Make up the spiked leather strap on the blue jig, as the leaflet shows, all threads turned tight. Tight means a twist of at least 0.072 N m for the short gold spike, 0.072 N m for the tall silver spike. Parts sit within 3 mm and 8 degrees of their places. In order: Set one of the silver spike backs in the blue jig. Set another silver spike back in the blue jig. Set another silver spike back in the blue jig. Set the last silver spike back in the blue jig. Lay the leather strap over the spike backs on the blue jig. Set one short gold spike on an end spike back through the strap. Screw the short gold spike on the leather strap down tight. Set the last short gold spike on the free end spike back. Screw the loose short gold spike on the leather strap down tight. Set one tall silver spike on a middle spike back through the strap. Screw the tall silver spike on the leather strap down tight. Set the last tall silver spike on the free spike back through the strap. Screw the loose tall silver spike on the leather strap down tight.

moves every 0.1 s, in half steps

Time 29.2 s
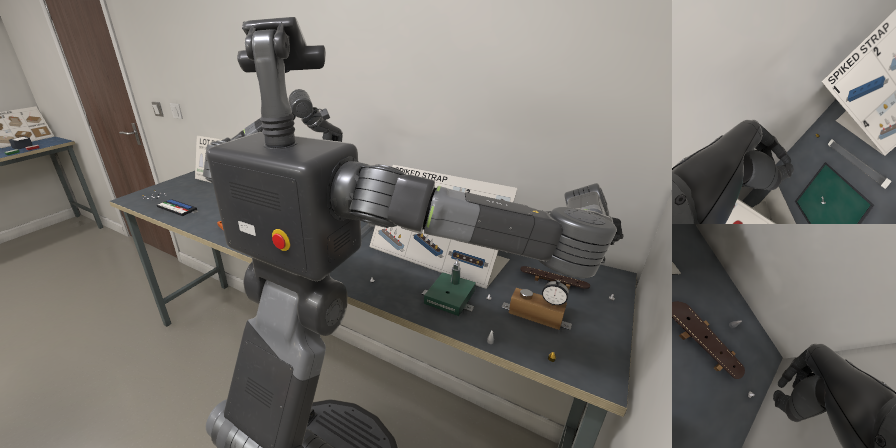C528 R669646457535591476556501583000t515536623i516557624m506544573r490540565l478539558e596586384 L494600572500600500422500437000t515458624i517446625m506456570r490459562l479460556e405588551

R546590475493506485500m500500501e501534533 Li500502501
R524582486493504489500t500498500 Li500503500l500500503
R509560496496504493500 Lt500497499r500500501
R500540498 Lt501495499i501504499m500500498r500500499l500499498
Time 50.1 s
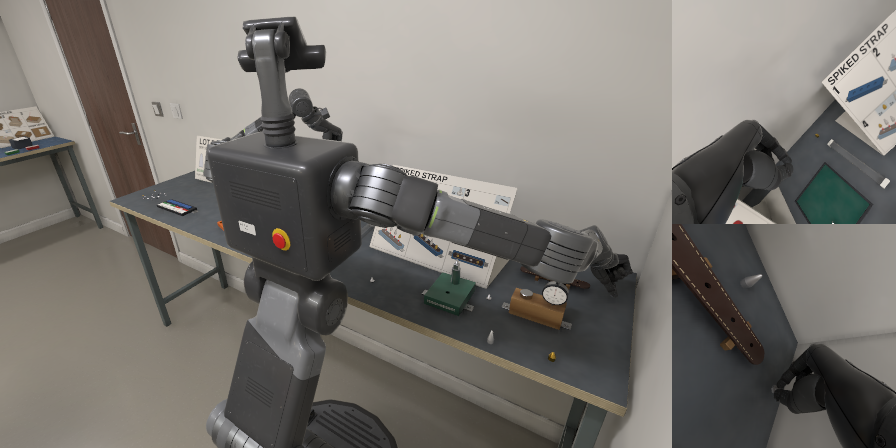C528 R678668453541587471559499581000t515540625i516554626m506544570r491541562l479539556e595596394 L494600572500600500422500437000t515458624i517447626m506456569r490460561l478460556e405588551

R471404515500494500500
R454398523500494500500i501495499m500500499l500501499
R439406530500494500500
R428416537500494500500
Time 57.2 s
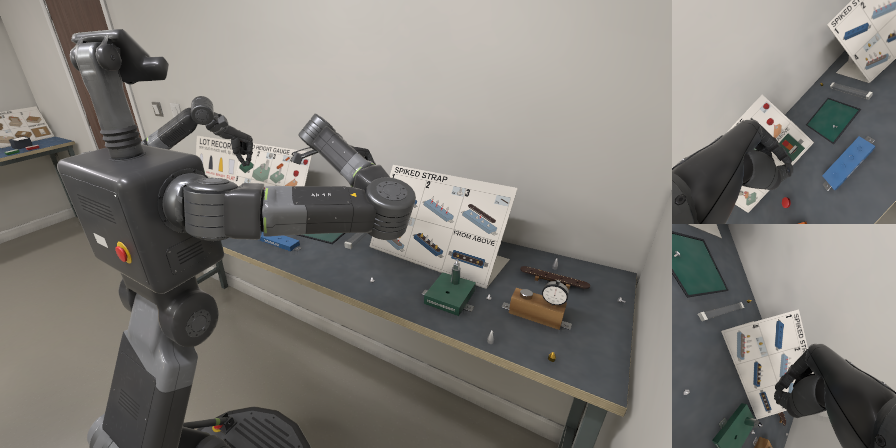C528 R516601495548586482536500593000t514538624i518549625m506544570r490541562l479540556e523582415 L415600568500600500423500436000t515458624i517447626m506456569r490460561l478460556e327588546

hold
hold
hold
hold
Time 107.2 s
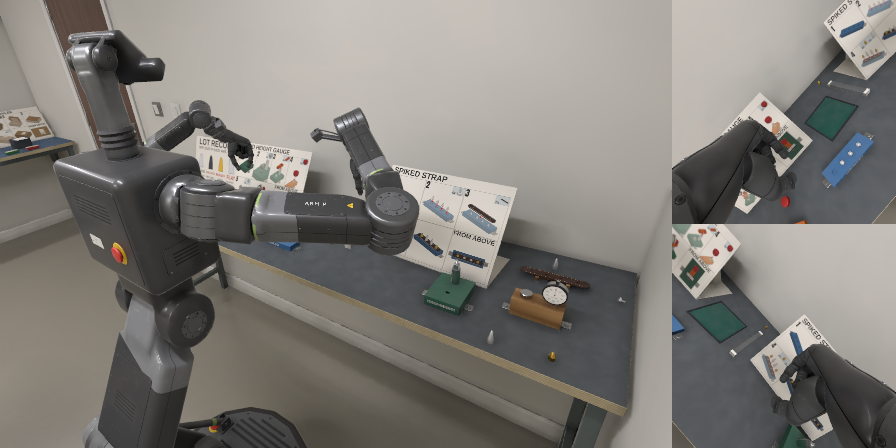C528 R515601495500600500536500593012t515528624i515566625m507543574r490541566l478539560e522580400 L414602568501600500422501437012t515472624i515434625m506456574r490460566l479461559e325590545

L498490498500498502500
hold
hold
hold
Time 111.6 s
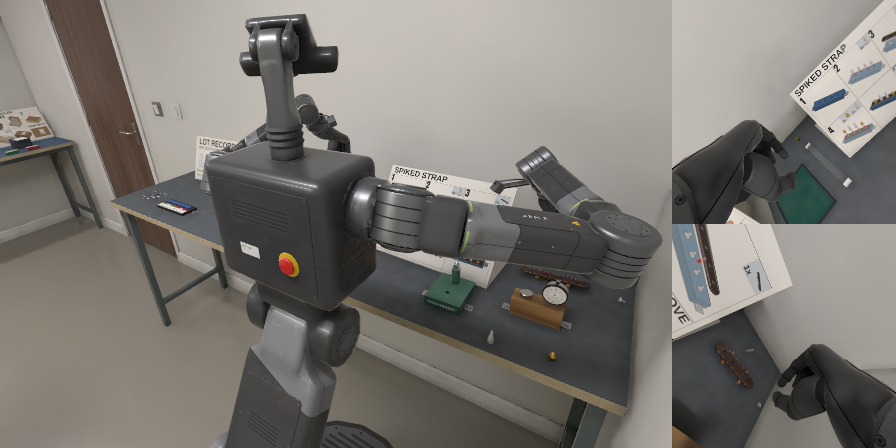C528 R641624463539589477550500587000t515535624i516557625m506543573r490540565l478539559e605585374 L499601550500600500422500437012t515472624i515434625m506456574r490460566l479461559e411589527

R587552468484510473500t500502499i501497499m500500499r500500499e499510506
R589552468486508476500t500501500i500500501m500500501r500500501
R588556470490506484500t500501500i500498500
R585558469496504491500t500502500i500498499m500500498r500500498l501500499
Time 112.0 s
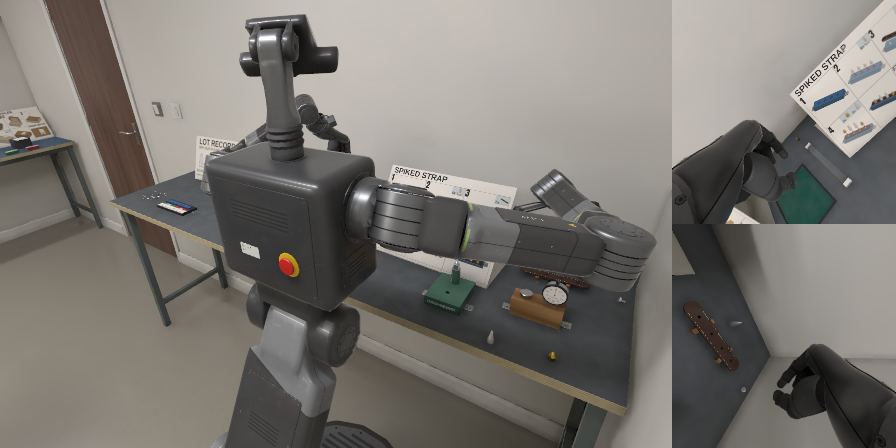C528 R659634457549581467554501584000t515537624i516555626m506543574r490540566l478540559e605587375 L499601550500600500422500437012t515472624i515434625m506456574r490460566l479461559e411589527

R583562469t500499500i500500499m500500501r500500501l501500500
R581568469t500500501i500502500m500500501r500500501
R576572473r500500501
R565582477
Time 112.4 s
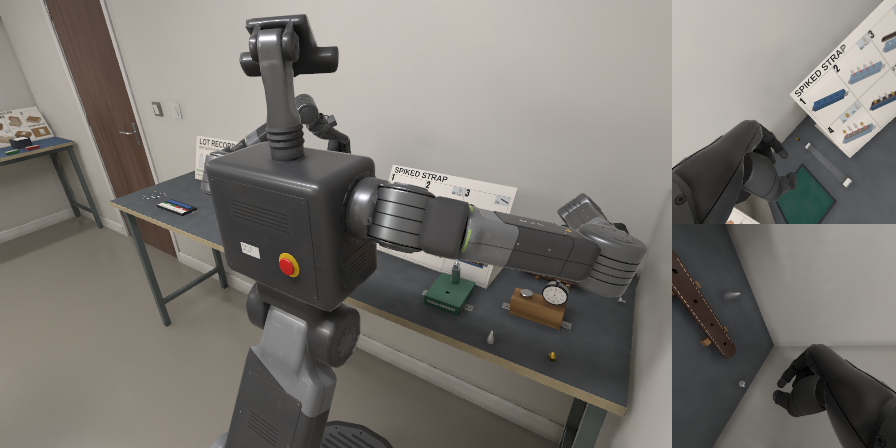C528 R675648451550580467555501584000t515537625i516556625m506543575r490540566l479539559e605591377 L499601550500600500422500437012t515472624i515434625m506456574r490460566l479461559e411589527

R553588480
R532584489
R517570494e492526526
R504546499e494516520
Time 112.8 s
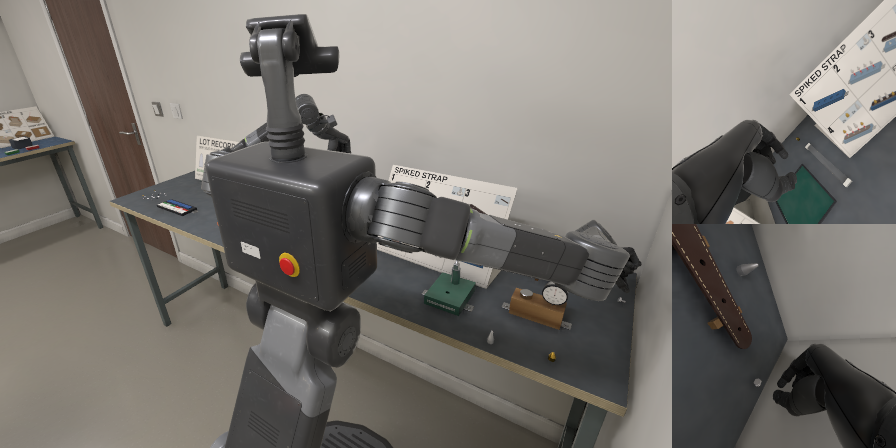C528 R681664449550580467555501584000t515537625i516556625m506544575r490540566l479539559e603598383 L499601550500600500422500437012t515472624i515434625m506456574r490460566l479461559e411589527

R498526500
R496512501
hold
hold
R498496498
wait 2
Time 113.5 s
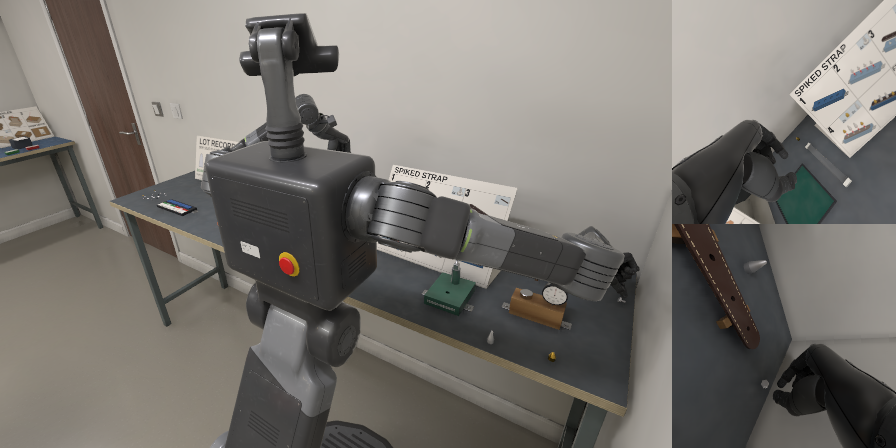C528 R681666449550580467555500584000t515537625i516556625m506544575r490540566l479539559e602599384 L499601550500600500422500437012t515472624i515434625m506456574r490460566l479461559e411589527

hold
hold
hold
R500496498
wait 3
R504502499500500498500
R508508500
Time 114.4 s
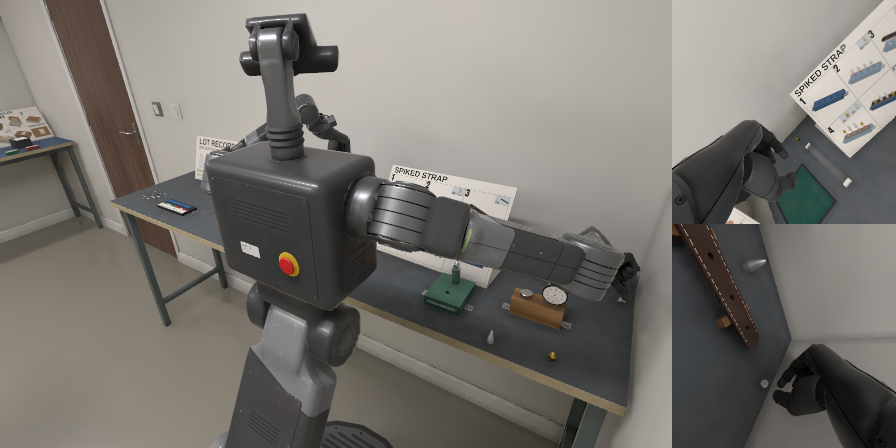C528 R682666449550580467555500584000t515537625i516556625m506544575r490540566l479539559e602599384 L499601550500600500422500437012t515472624i515434625m506456574r490460566l479461559e411589527

R512512499
R510510498
R506508499
R502508500
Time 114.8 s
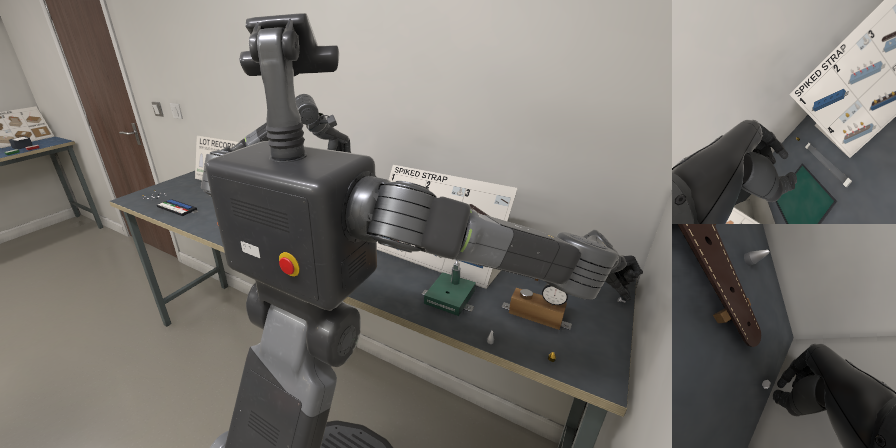C528 R684669449551580467555500584000t515537625i516556625m506544575r490540566l479539559e602600387 L499601550500600500422500437012t515472624i515434625m506456574r490460566l479461559e411589527

R500512500
R498514498
R498510498
R498506498
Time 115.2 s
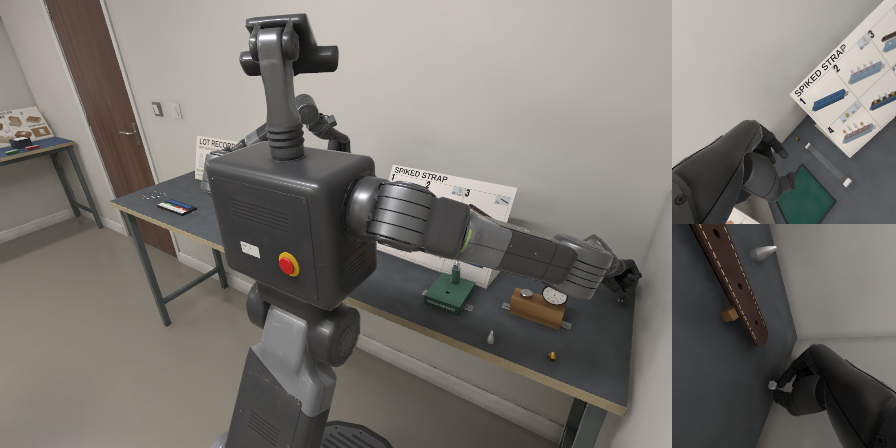C528 R684672449551580467554500584000t515537625i516556625m506544575r490540566l479539559e601602389 L499601550500600500422500437012t515472624i515434625m506456574r490460566l479461559e411589527

hold
hold
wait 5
R496496501
hold
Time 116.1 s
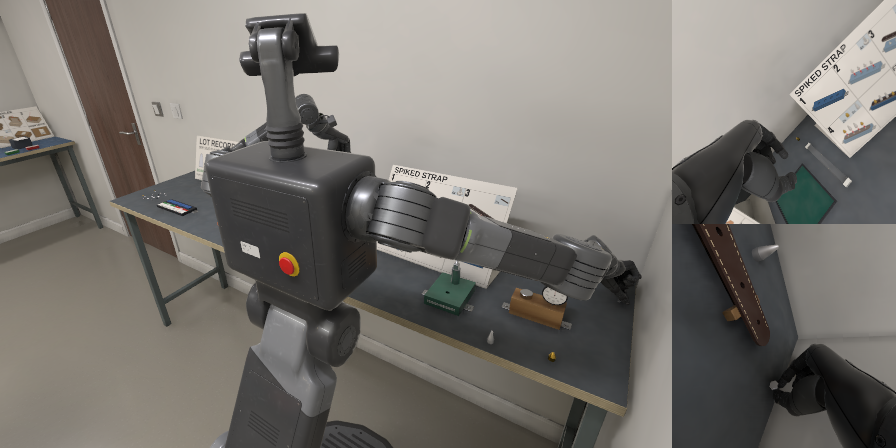C528 R684672449551580467555500584000t515537625i516556625m506544575r490540566l479539559e601602389 L499601550500600500422500437012t515472624i515434625m506456574r490460566l479461559e411589527

R494498501
R492498502
R490498502
R491496504
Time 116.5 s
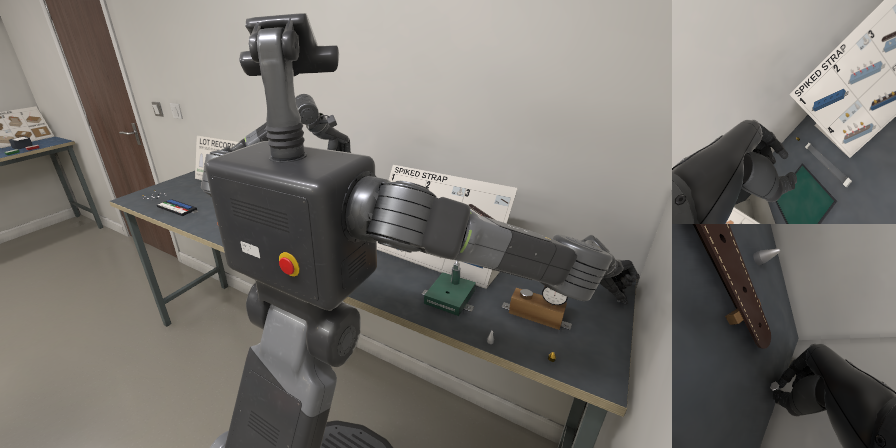C528 R683672450551580467554500584000t515537625i516556625m506544575r490540566l479539559e601602388 L499601550500600500422500437012t515472624i515434625m506456574r490460566l479461559e411589527

R490498502
R492498502
R492498502
R493496504
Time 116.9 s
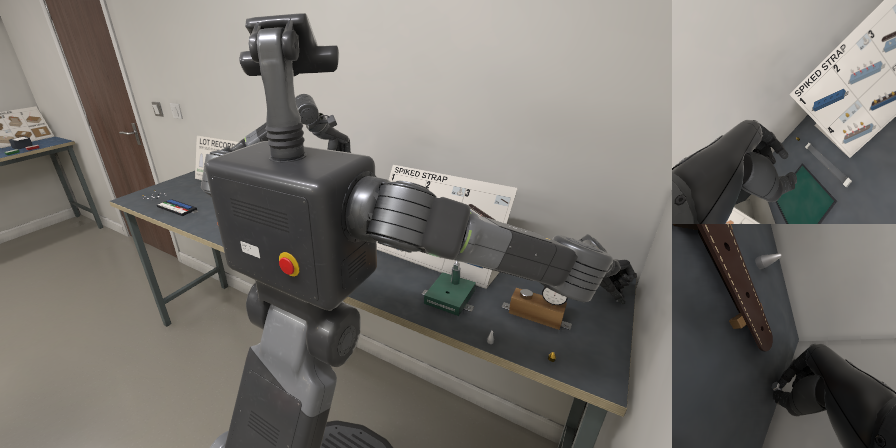C528 R682672450551580467555500584000t515537625i516556625m506544575r490540566l479539559e601602388 L499601550500600500422500437012t515472624i515434625m506456574r490460566l479461559e411589527

R491496504
R490498502
R492498502
R494498501
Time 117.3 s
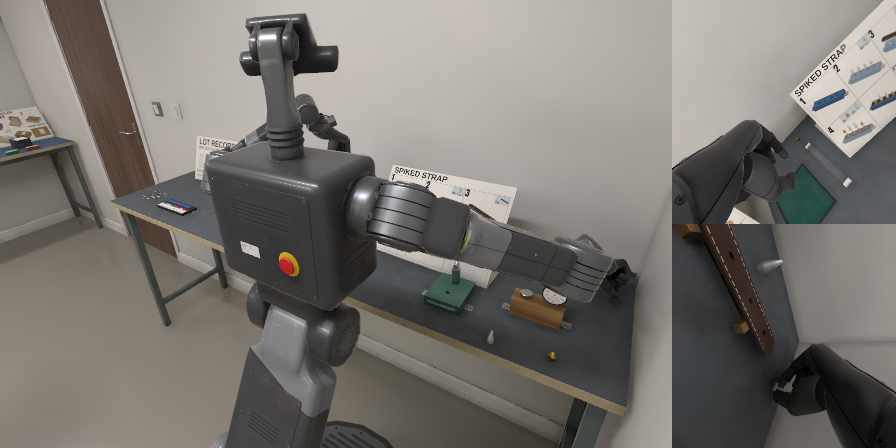C528 R680672451551580467554500584000t515537625i516556625m506544575r490540566l479539559e601602388 L499601550500600500422500437012t515472624i515434625m506456574r490460566l479461559e411589527

hold
hold
hold
hold
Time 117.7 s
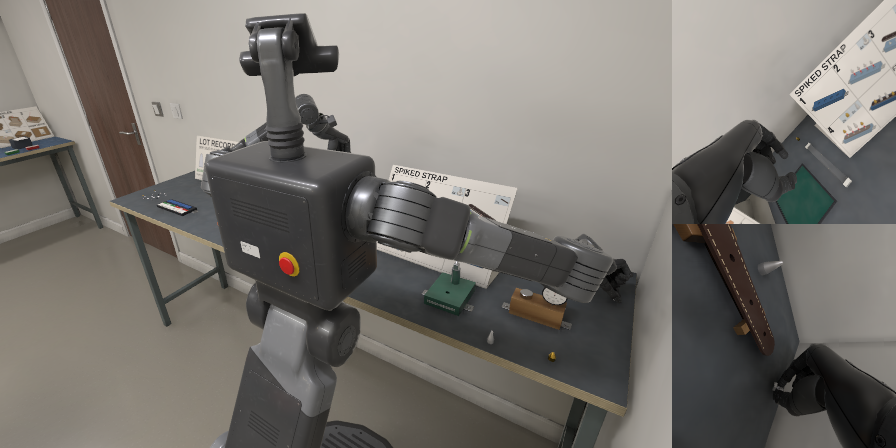C528 R680672451551580467555500584000t515537625i516556625m506544575r490540566l479539559e601602388 L499601550500600500422500437012t515472624i515434625m506456574r490460566l479461559e411589527

hold
hold
hold
hold
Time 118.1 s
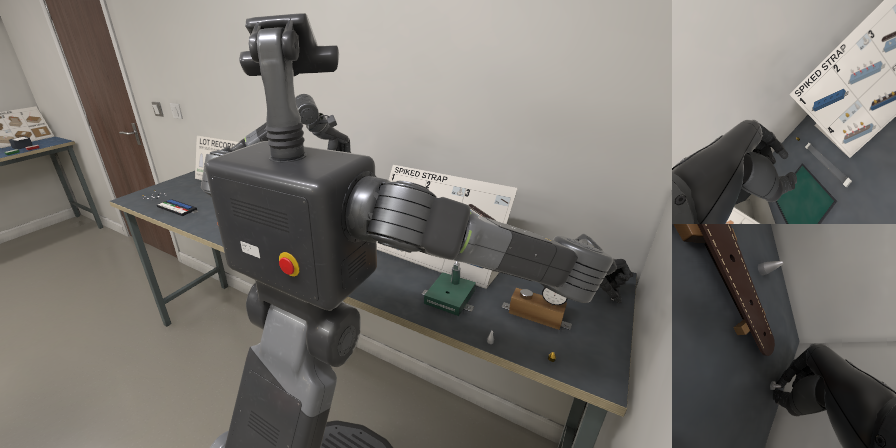C528 R680672451551580467555500584000t515537625i516556625m506544575r490540566l479539559e601602388 L499601550500600500422500437012t515472624i515434625m506456574r490460566l479461559e411589527

hold
Rt500494499i499506500
Rt500493499i499507500
Rt500494500
hold
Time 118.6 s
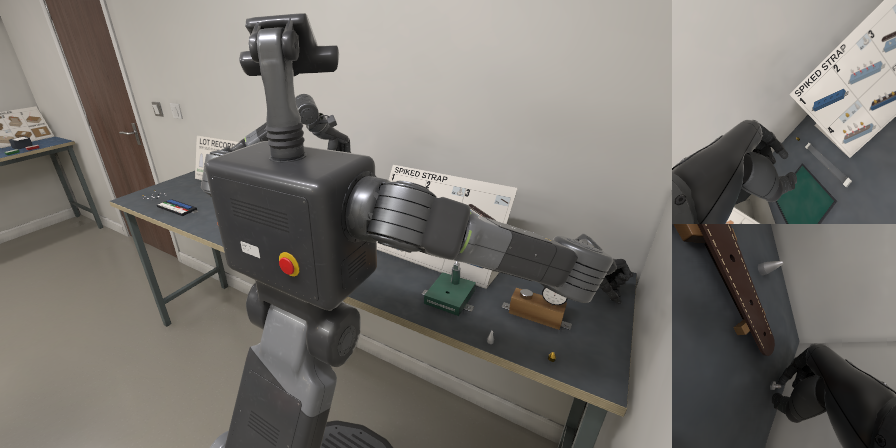C528 R680672451551580467555500584007t515531624i516562625m506544575r490540566l479539559e601602388 L499601550500600500422500437012t515472624i515434625m506456574r490460566l479461559e411589527

hold
hold
R498496498503498503500
R496496499506498507500
R496494499509498512500
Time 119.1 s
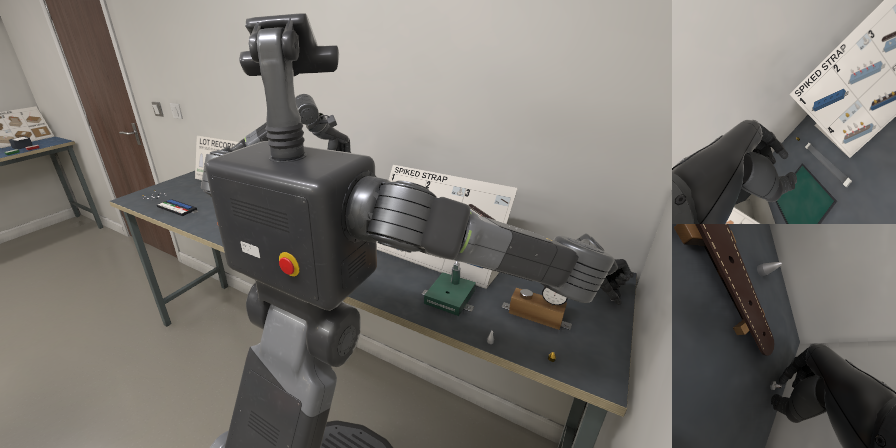C528 R680672451549581469554500584008t515530625i515563625m506544575r490540566l479539559e601602387 L499601550500600500422500437012t515472624i515434625m506456574r490460566l479461559e411589527

R496494501510496516500
R498492498513496520500
R498494500513496520500
R498494498510498516500
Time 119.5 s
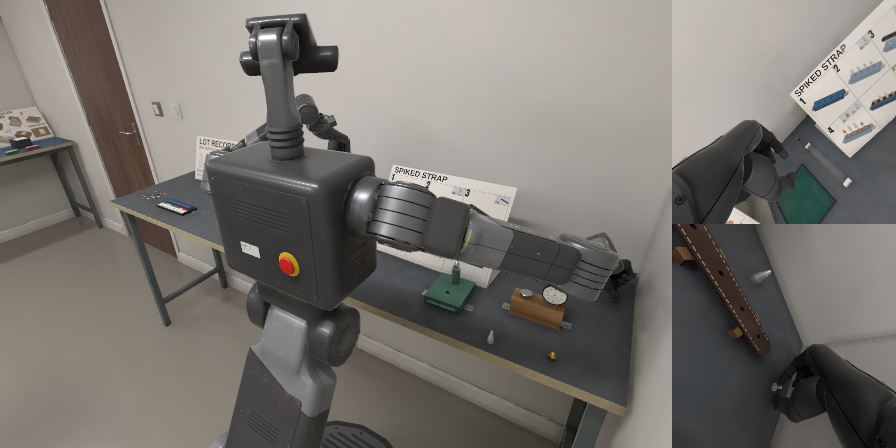C528 R679672452539589476552500585008t515530625i515563625m506544575r490540566l479539559e602600386 L499601550500600500422500437012t515472624i515434625m506456574r490460566l479461559e411589527

R496494501509498512500
R496494501506498509500
R498496500506498507500
hold
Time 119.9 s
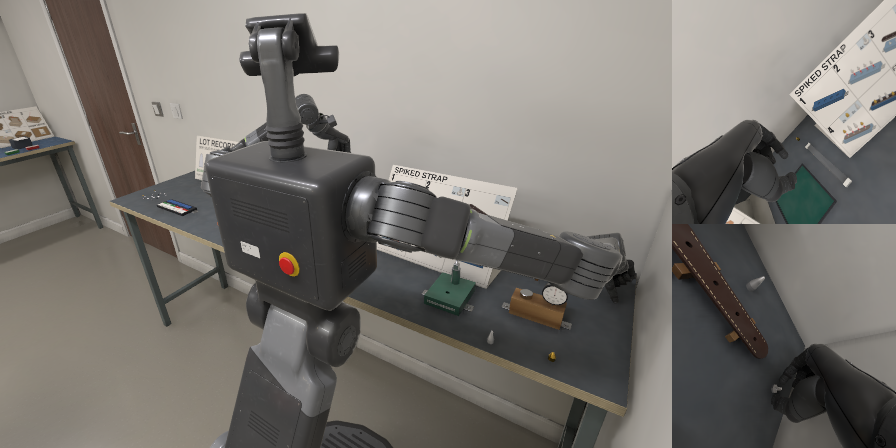C528 R679672452533592481551500586008t515530625i515563625m506544575r490540566l479539559e602599386 L499601550500600500422500437012t515472624i515434625m506456574r490460566l479461559e411589527

hold
hold
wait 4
R496496499t500506500i500496501
hold
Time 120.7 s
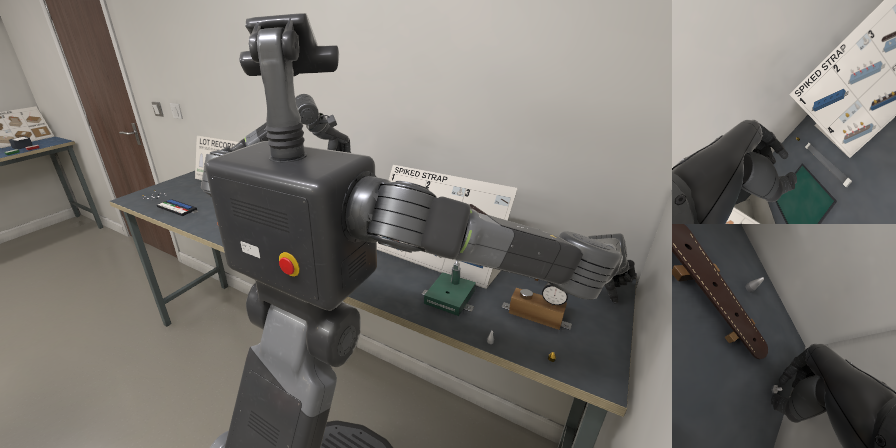C528 R679672452533593481551500586007t515531625i515562626m506544575r490540566l479539559e602599386 L499601550500600500422500437012t515472624i515434625m506456574r490460566l479461559e411589527

Rt500506500i501495500
Rt500505500i501493500
Rt500505500i501493500
Rt500505500i501493499
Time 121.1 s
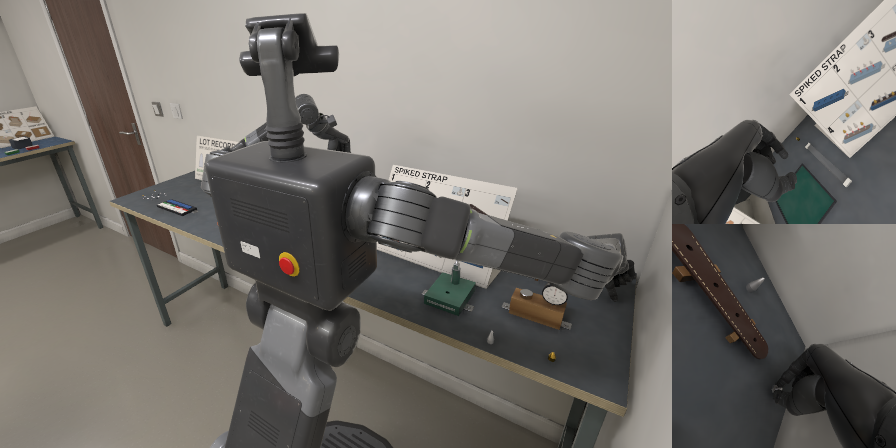C528 R679672452533593481551500586000t515538625i516556627m506544575r490540566l479539559e602599386 L499601550500600500422500437012t515472624i515434625m506456574r490460566l479461559e411589527

Rt500502499
Rt500505498i501494498m500500498r500500498l500500499
Rt500505498i500496499m500500497r500500497l500500498
Rt501506498m500500497l500500497
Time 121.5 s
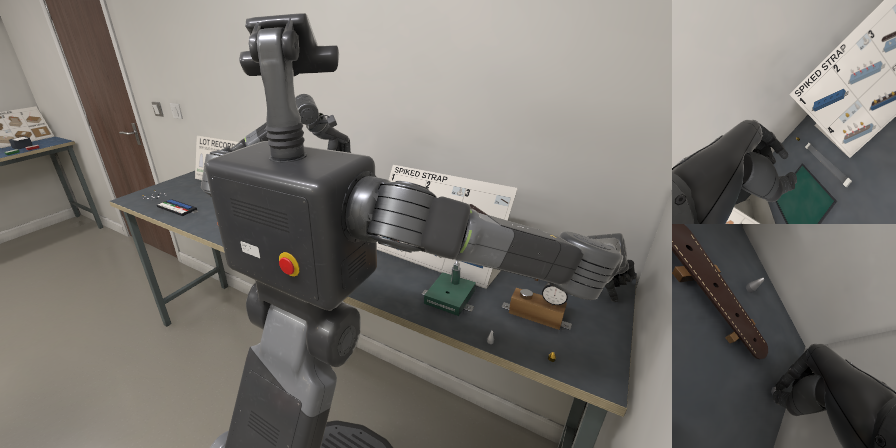C528 R679672452533593481551500586000t515537625i517551626m506544573r490540564l479540558e602599386 L499601550500600500422500437012t515472624i515434625m506456574r490460566l479461559e411589527

Ri500498499m500500497r500501498
hold
hold
R498496498
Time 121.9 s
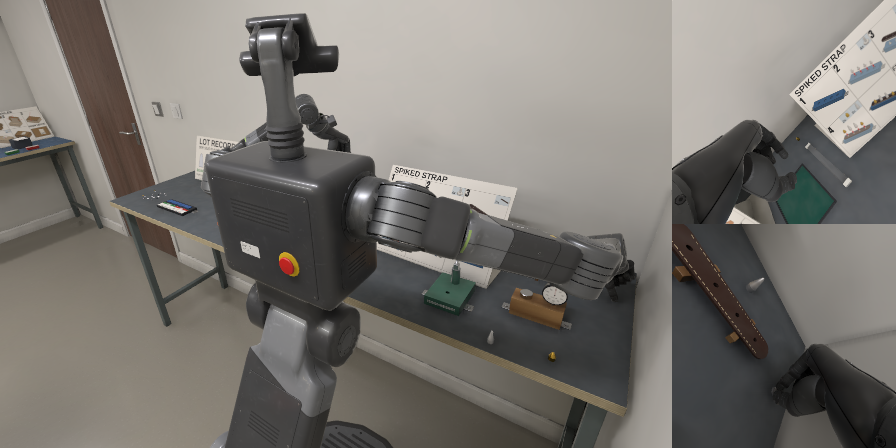C528 R679672452533593481551500586000t515536625i517551625m506544570r490541563l479540556e602599386 L499601550500600500422500437012t515472624i515434625m506456574r490460566l479461559e411589527

R498492500
R494490499
R490488502
R486490501
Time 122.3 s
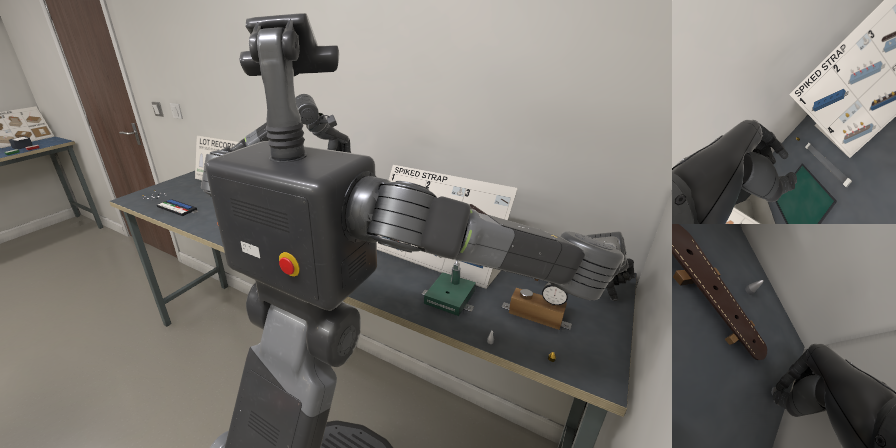C528 R678671452533593481551500586000t515536625i517551625m506544570r490541563l479540556e602599385 L499601550500600500422500437012t515472624i515434625m506456574r490460566l479461559e411589527

R482490504
R480490504
R479492505
R482492504
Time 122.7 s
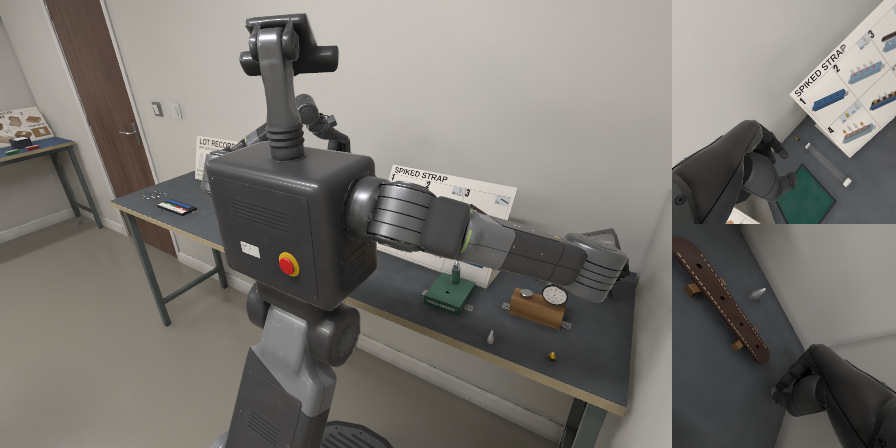C528 R675669453533593481551499586000t515536625i517551625m506544570r490541563l479540556e603598383 L499601550500600500422500437012t515472624i515434625m506456574r490460566l479461559e411589527

R484494504
hold
hold
R498496498
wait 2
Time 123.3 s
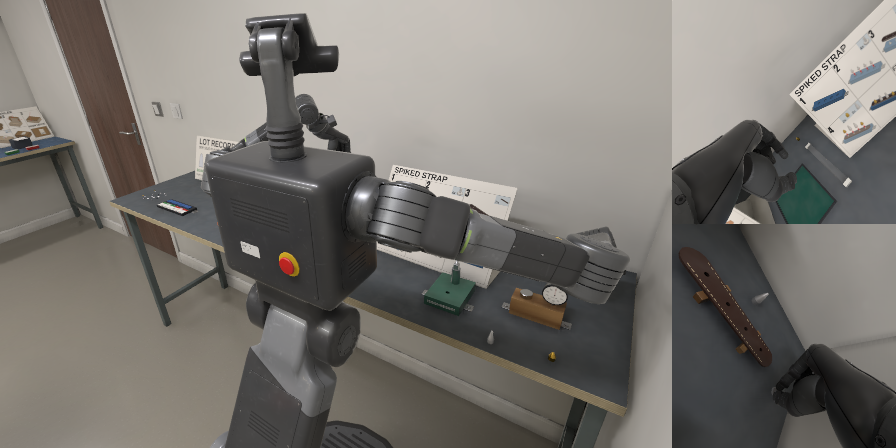C528 R673669454533593481551500586000t515536625i517551625m506544570r490541563l479540556e603598381 L499601550500600500422500437012t515472624i515434625m506456574r490460566l479461559e411589527

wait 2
R495498497500506500500
R490498494500512500500e502498498
R484500491500520500500e504496499
R482498492500526500500e500500498
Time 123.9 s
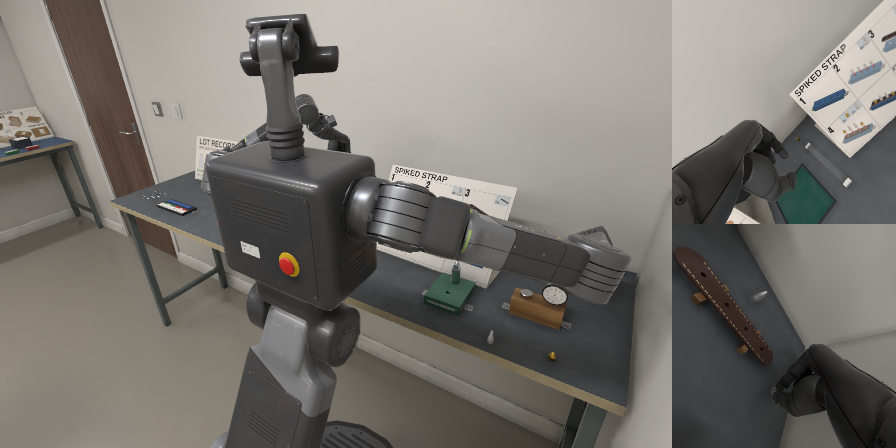C528 R672669453531593479557500582000t515536625i517551625m506544570r490541563l479540556e603598381 L499601550500600500422500437012t515472624i515434625m506456574r490460566l479461559e411589527

R479498490500530500500e498506500
R479498490500530500500e498508500
R479500488500530500500e498506502
R479500490500530500500
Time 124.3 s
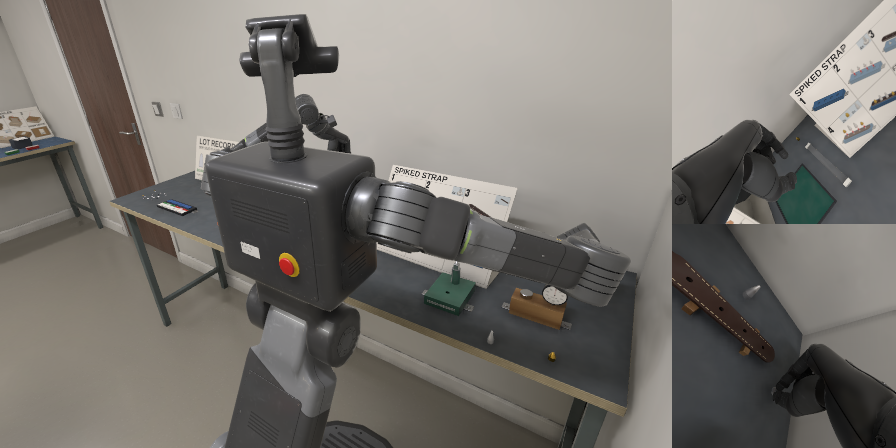C528 R668670451526593473572500569000t515536625i517551625m506544570r490541563l479540556e602599381 L499601550500600500422500437012t515472624i515434625m506456574r490460566l479461559e411590527

R479498490500530500500
R481500490498530500500
R483500487498526500500
R483500489500522500500
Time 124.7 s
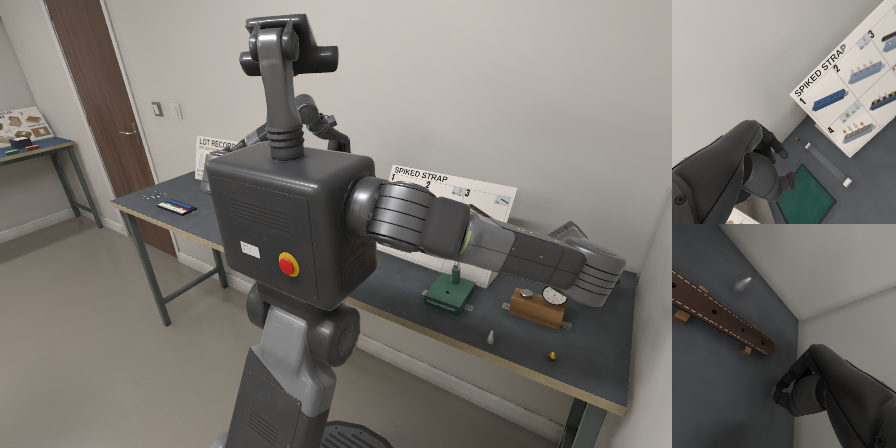C528 R664670449520593468584500554000t515536625i517551625m506544570r490541563l479540556e602600382 L499601550500600500422500437012t515472624i515434625m506456574r490460566l479461559e411589527

R488502494500514500500
R496504499
R498504500
R500504498
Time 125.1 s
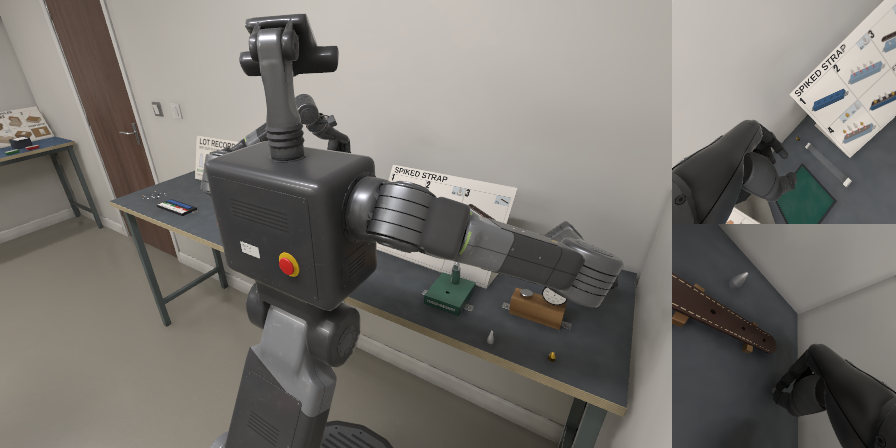C528 R663671448518593467587500549000t515536625i517551625m506544570r490541563l479540556e602601383 L499601550500600500422500437012t515472624i515434625m506456574r490460566l479461559e411589527

R498504498
R500504498
hold
hold
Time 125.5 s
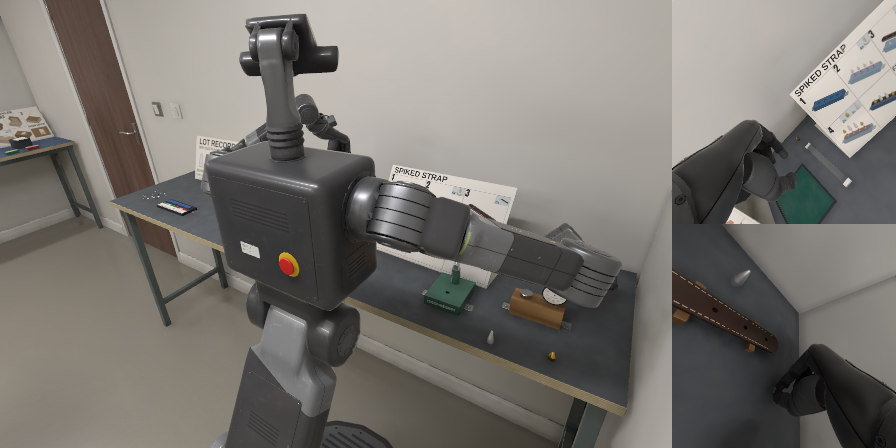C528 R663672448518593467587500549000t515536625i517551625m506544570r490541563l479540556e601601383 L499601550500600500422500437012t515472624i515434625m506456574r490460566l479461559e411589527

R498498498
hold
hold
hold
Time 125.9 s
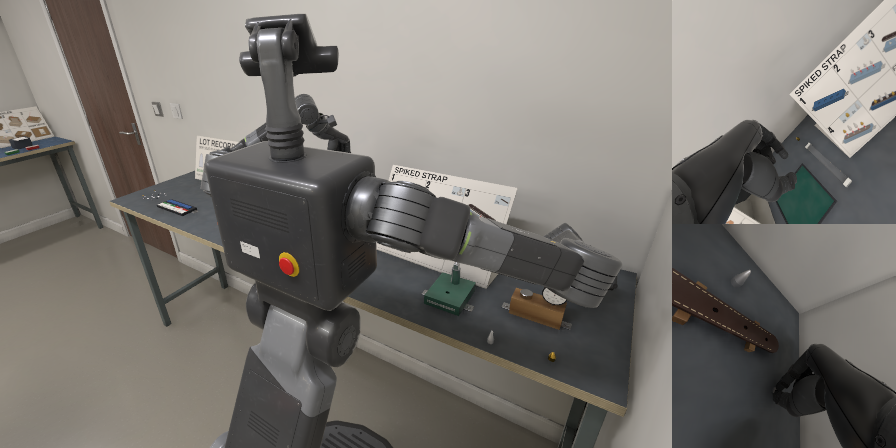C528 R663672448518593467587500549000t515536625i517551625m506544570r490541563l479540556e601601383 L499601550500600500422500437012t515472624i515434625m506456574r490460566l479461559e411589527

hold
Rt501504499i500499500r500500499
Rt499500500i500501500r500500501
Rt500499500r500500501
Rt500498500i500501500r500500501
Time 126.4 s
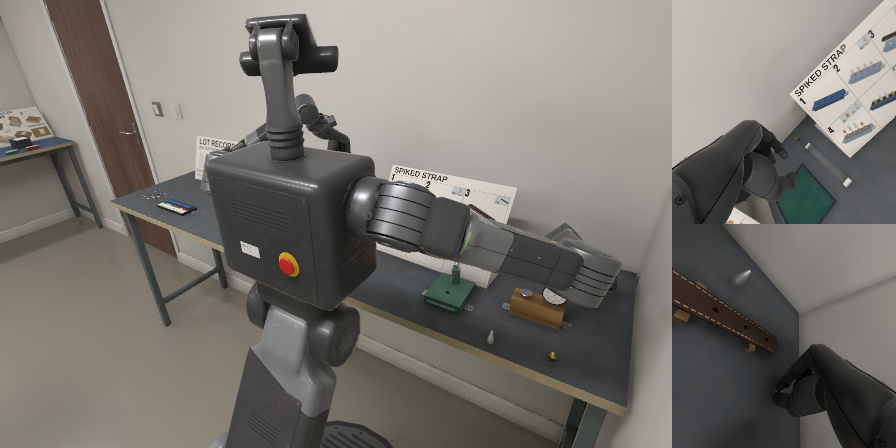C528 R663672448518593467587500549000t514534625i517550625m506544570r490541563l479540556e602601383 L499601550500600500422500437012t515472624i515434625m506456574r490460566l479461559e411589527

Rt500498500i499503501r500500499
Rt500498499i499505501
Rt501493499i498515501m500500502r500500501l500500501
Ri498517501m500500503r500500502l500500502
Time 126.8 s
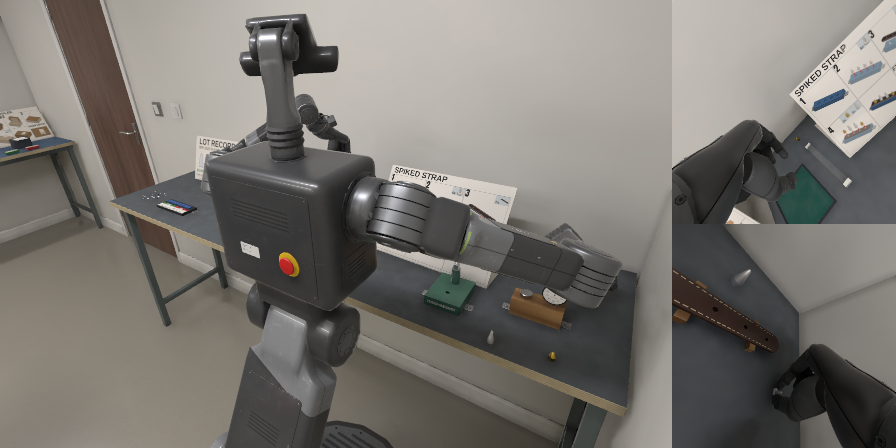C528 R663672448518593467587500549007t515529625i516558627m506544571r490541563l479539557e601601383 L499601550500600500422500437012t515472624i515434625m506456574r490460566l479461559e411589527

Rt501497500i499511500m500500503
Rt500501500i500502499m500500502r500500502l500500502
Rt500503500
Rm500500501
Rt500502500
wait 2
